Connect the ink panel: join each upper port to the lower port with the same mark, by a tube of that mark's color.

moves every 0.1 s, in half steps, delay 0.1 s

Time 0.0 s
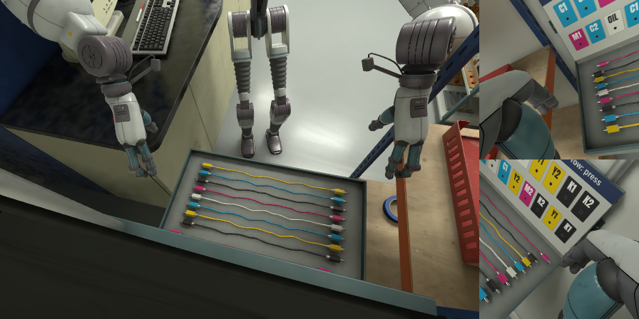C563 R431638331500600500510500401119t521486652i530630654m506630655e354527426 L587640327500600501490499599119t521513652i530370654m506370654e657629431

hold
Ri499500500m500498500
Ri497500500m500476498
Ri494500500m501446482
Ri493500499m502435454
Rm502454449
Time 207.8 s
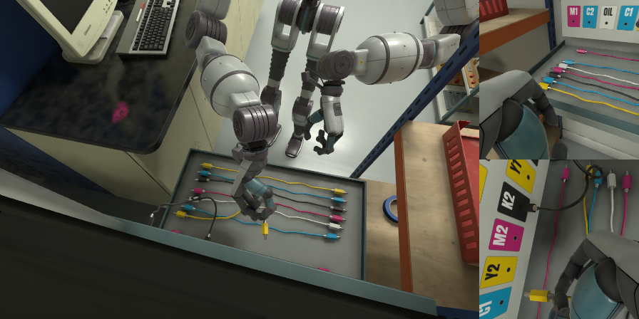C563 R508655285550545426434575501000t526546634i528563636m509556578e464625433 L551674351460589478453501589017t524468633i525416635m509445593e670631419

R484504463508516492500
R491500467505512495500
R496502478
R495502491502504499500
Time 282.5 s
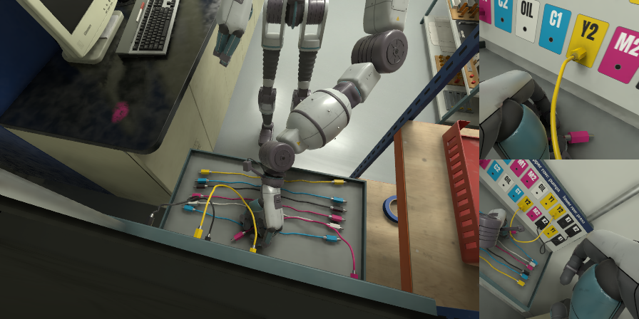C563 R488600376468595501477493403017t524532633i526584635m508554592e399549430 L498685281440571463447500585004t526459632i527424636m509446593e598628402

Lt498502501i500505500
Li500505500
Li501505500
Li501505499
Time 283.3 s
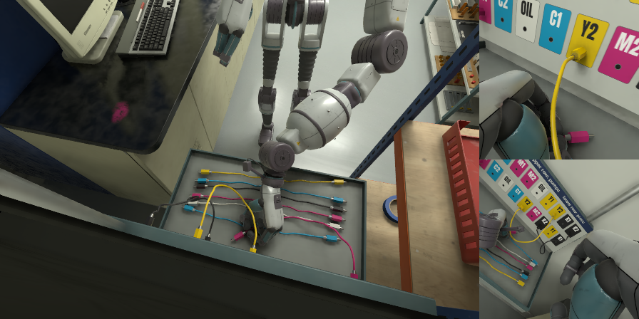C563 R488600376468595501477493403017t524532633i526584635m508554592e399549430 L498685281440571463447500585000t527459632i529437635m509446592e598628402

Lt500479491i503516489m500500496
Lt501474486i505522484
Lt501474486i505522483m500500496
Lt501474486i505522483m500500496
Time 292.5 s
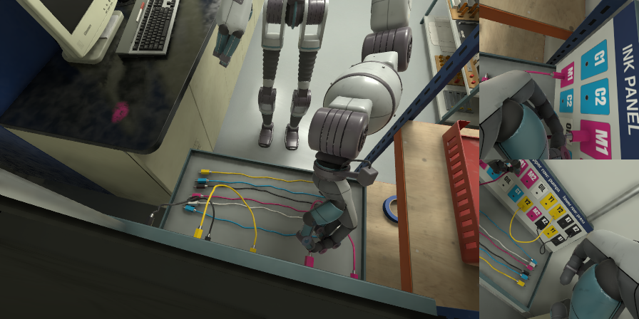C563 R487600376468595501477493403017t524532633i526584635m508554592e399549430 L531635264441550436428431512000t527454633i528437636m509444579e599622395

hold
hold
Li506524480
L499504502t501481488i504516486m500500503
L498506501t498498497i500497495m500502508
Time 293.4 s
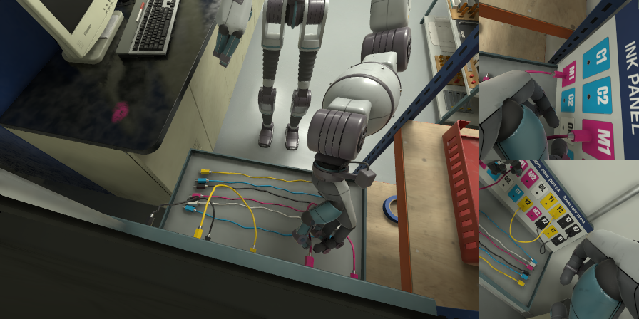C563 R487600376468595501477493403017t524532633i526584635m508554592e399550430 L531636265442551437428431511014t525466633i526418635m509445590e599622395

Lt500501500
Lt500498500
Li500501500
R503506497499500498500t500503500i500497500 L500500500
R511514493498500494500t500504500i500495500 L503498503
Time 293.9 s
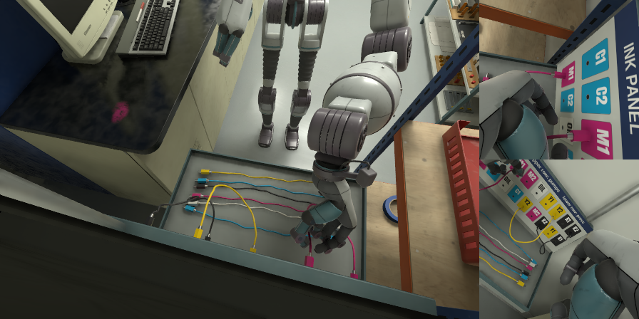C563 R487600376468595501477493403017t524532633i526584635m508554592e399549430 L531636265442551437428431511018t524468633i525415635m509445593e599621395

R522528483498498486500t500504500i500495500 L507492509
R538546471497496476500t500503500i501496500 L511486516
R550562461495496468500 L516478527500502500500
R557572457494496464500t500502500e502550508 L524472543501504498500
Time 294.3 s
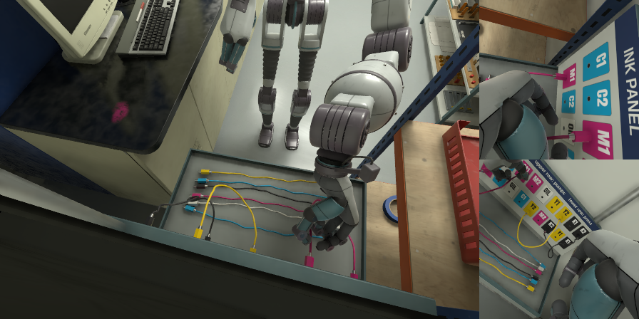C563 R492605372478597499478494403010t524536634i526579635m508554592e399554430 L532634266442551437428431511017t524468633i526416635m509445593e600622396

R560574454493496460500t500502500i500499500e503552510 L531470560502510491500
R562574454493496460500t500502498i500496498m500500499e503556512 L535472575502516485500e564516520
R561578456493496460500t500499500i499500500m500500501e506564513 L535486590503522481500e573518525
R560576454493496460500t500501500i500501500e508566514 L533488597504528476500e576514527
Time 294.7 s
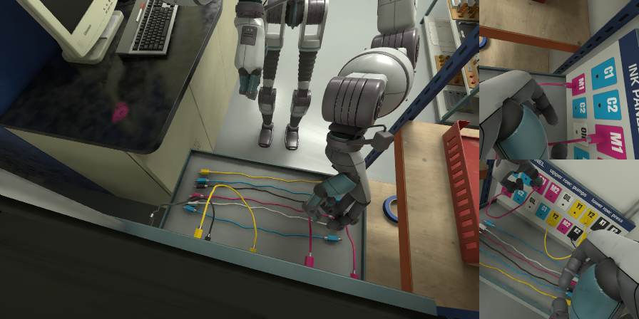C563 R506621363503600496479497402006t524539633i527576635m508554592e400565431 L538628278441555441425435515017t524468633i526416635m509445593e609626400

R559578452493496460500t500500501e510566514 L533494599505532474500e576510527
R560580454491496461500t500501500e514570513 L532496599505532474500e575504525
R560580454491496461500e518572514 L532498599505530474500e575500523
R562580454493496458500e522574513 L531502597505530474500e573498523
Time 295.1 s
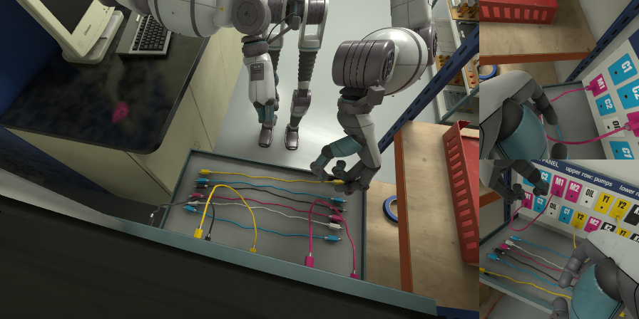C563 R520636353530595493481499402007t524539633i527577635m508554593e403578433 L545627299441566454419449529017t524468633i526416635m509445593e625628406

R560580454493496458500e528578511 L531516591505530474500e570498526
R561582456493496460500e534582511 L529540583506530476500e567502533
R562580456491496461500e542586511 L527558574504528476500e564504538
R564582453493498460500e551590511 L527576567504526478500e562504543
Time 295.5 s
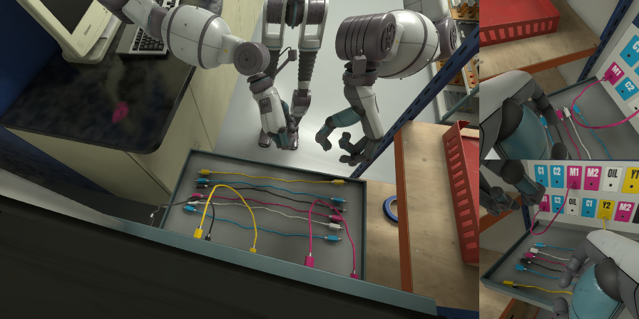C563 R533652343555583492484500401006t524539633i527577635m508554593e409593434 L551630319446578467419463545017t524468633i526416635m509445593e639628412

R561582452493498460500e559592511 L526584563504526478500e558504544
R558580449494498462500 L525588561504526478500e556502545
R549574443493498469500 L526588563504524478500e553500541
R534564428494498479500 L524588564504524478500e550498540
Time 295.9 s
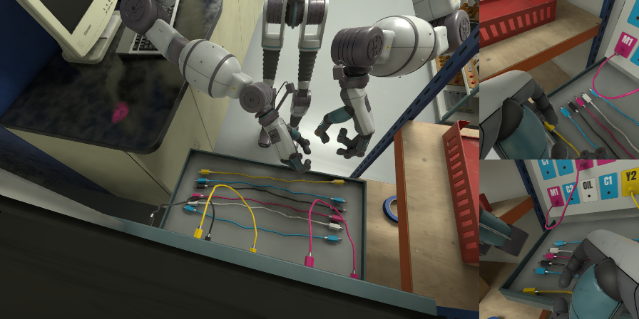C563 R547667333575565491487501401006t524539633i527577635m508554593e421609434 L557647333455586478423475559017t524468633i526416635m509445593e651629421

R518552416496500487500 L524586564504524478500e546496539
R505534405 L523586562504526478500e544494538
R494524404 L525588561504526478500e539496537
R485514407 L524590564505526480500e536498534
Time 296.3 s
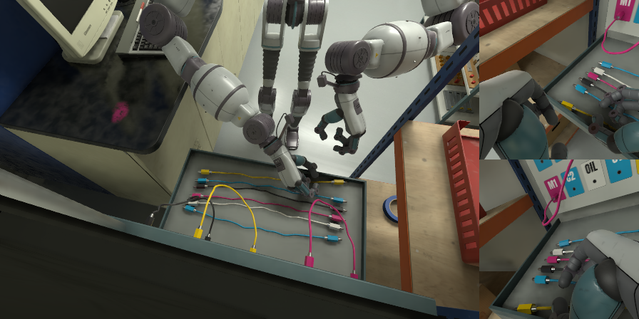C563 R552677317582556490488500401006t524539633i527577635m508554593e434613426 L562665347466593487431485571017t524468633i526416635m509445593e661628429

R481504410 L524586564503524481500e531496531
R477500411 L522586564502524479500e527498530
R479498415 L522586564502524479500e523498529
R480500420 L524590564504524478500e520500528
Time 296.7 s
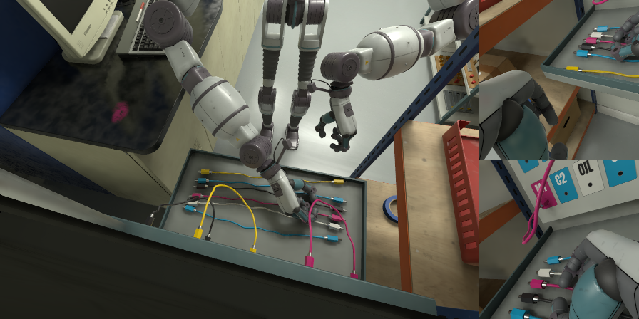C563 R549679298583555490488500401006t524539633i527577635m508554593e444604411 L568684360480598494444493582017t524468633i526416635m509445593e668628435

R485498431 L525586561502524479500e515502525
R488498449 L522582558503522481500e513504523
R493500473 L516568552502518485500e508504521
R495498489 L512548536501514489500
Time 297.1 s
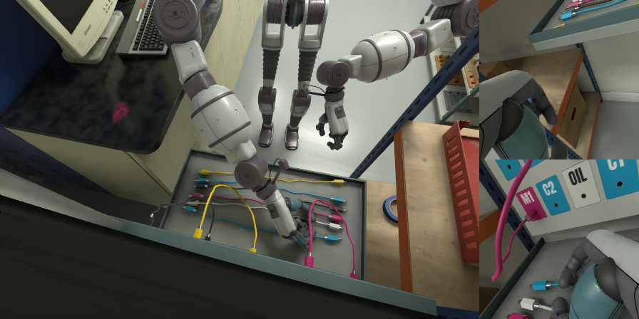C563 R546679283583556490488500401006t524539633i527577635m508554593e455595401 L573702374494600499458498591017t524468633i526416635m509445593e671629441

L506526523502508493500
L503514512
L500502500500500500500
hold
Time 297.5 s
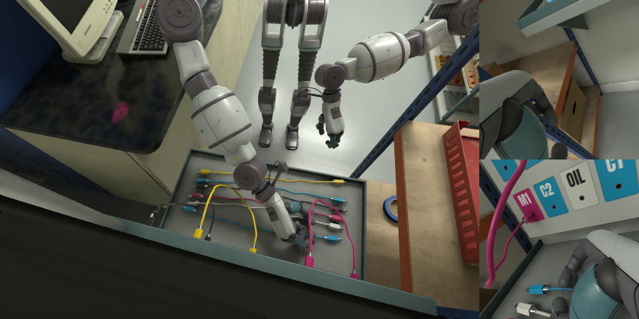C563 R545679282582556490488500401006t524539633i527577635m508554593e457594400 L575709379500600501464500593017t524468633i526416635m509445593e671629443

hold
R500500500
R501500498
R509500489503498510500
R519502478503498520500
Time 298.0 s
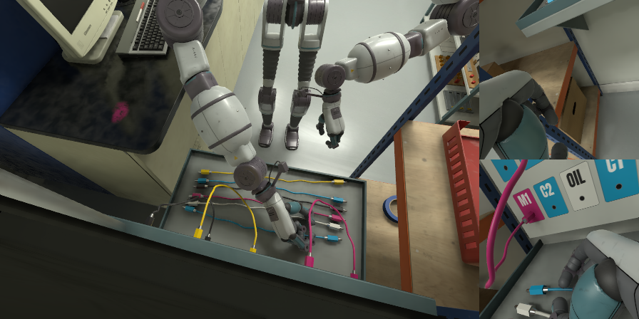C563 R545679282582556489487500401006t524539633i527577635m508554593e457594400 L575709379500600500464500593017t524468633i526416635m509445593e671629443

R527504470503498524500 L502500499
R527516472503498526500
R517518481501498520500
R506512490
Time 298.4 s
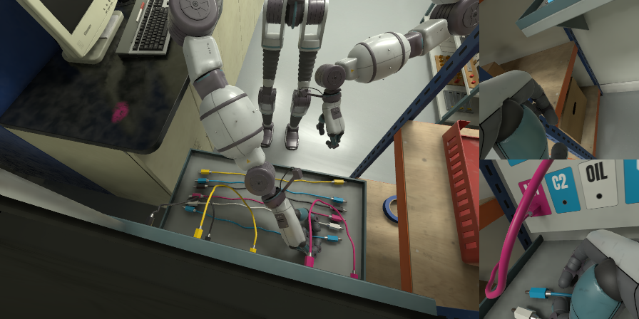C563 R549682277573568492489500401006t524539633i527577635m508554593e468586393 L575709379500600500464500593017t524468633i526416635m509445593e672629443

R498514501
hold
Rt498499500
Rt497499500m501500500
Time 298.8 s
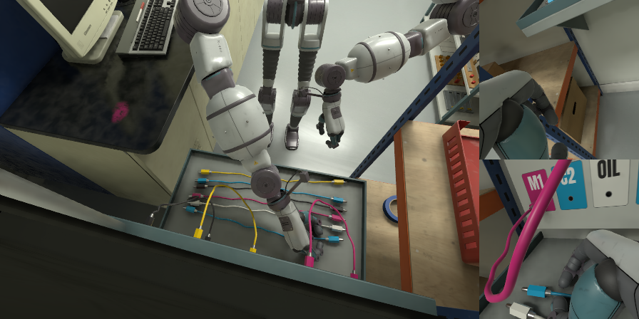C563 R550683276570571493490500401006t526540633i527577635m508554593e473584391 L575709379500600500464500593017t524468633i526416635m509445593e672629443

R500508500t497500500
Rt498504500i500496500
hold
Rt498505500i500496500
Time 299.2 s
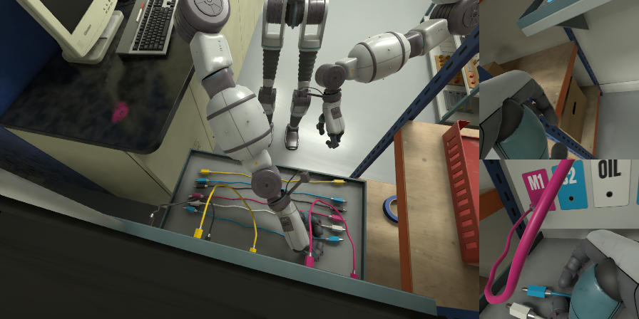C563 R550683276570571493490500401005t526540633i527577635m509554593e473583391 L575709379500600500464500593017t524468633i526416635m509445593e672629443

Rt498499500i500496500
Ri500496501m499500500
Ri500495500
Ri500495500
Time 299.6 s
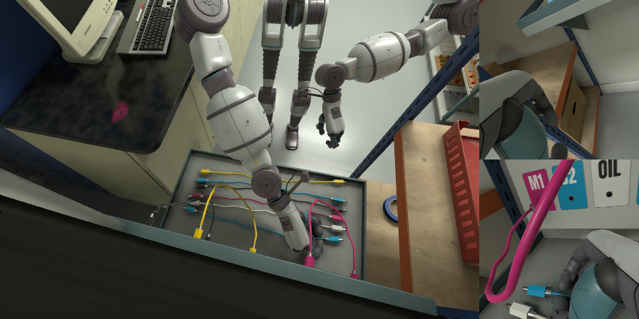C563 R550683276570571493489500401001t526541633i527571635m509554593e473583391 L575709379500600500464500593017t524468633i526416635m509445593e672629443

Ri500495500
Ri500495499 L499500498
Ri501495499
Rt499504499i501497498
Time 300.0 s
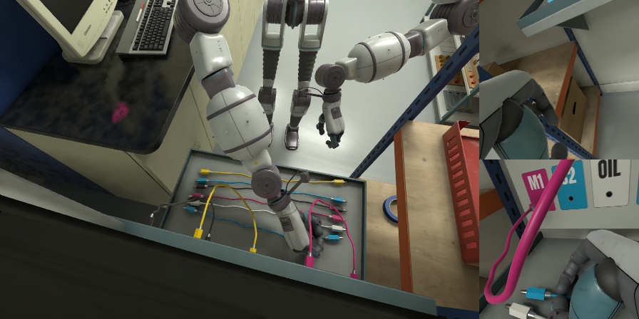C563 R550683276570571493489500401000t526541633i528565636m508554592e473583391 L575709379500600500464500593017t524468633i526416635m509445593e672629443

Rt500515494i502489493m500500498
Rt501525488i504482487m501500496
Rt502527485i504479484
Rt502527485i504478484m500500496
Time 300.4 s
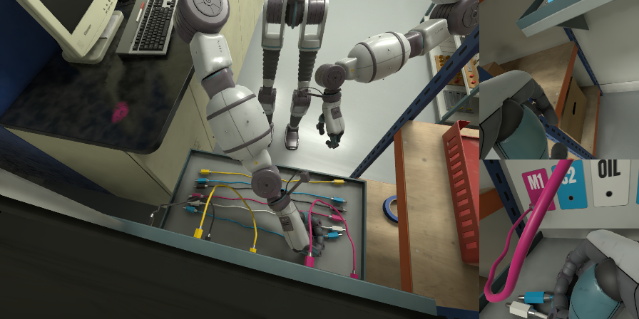C563 R550683276570571493489500401000t527544633i530562634m508554591e473584391 L575709379500600500464500593017t524468633i526416635m509445593e672629443

Ri505478483m500500496
Rt503528484i505477482m500500496
R499500498m500500496
R499488498m500500496
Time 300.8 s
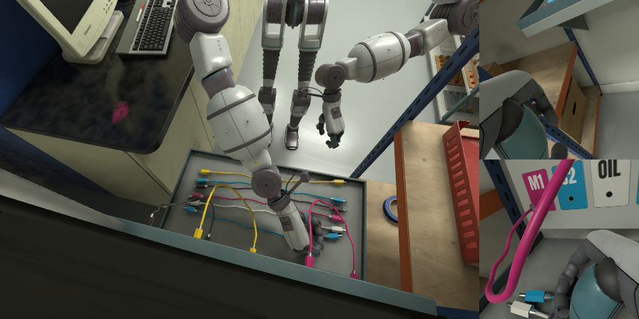C563 R550683276570571493489500401000t526545633i528562635m509554585e473584391 L575709379500600500464500593017t524468633i526416635m509445593e672629443

R499476498t503528483m500500496
R500466500m500500496
R501472502t503524485i505479484
Rt502520488i504482487m500501497
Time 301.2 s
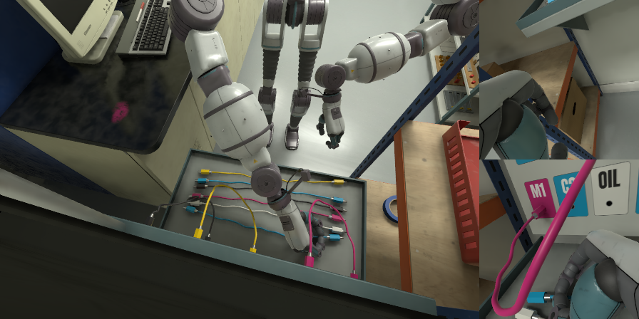C563 R550679276570571492489500401000t525546634i528562635m509555580e469580390 L575709379500600500464500593017t524468633i526416635m509445593e672629443

Rt501517491i503486490m500501497
R500504500t501514492i503488491m500501498
Rm500501500
R498500507501502498500i503487491
